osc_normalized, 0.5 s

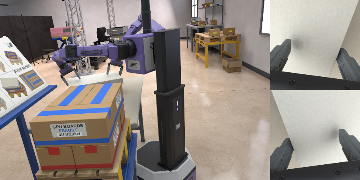R 400 57 150, 17 32 -93, 44 82 36, 94. L 554 342 152, -17 -31 -94, 44 83 -35, 94. Base. Camera -914 1129 565, 67 -67 -32, -72 -68 -9

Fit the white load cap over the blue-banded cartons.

[0.276, -0.383, 0.460, -0.005, 0.002, 0.198, -1.00, 0.048, -0.286, 0.459, -0.003, -0.002, 0.202, -1.00, 0.000, 0.000, 0.000]
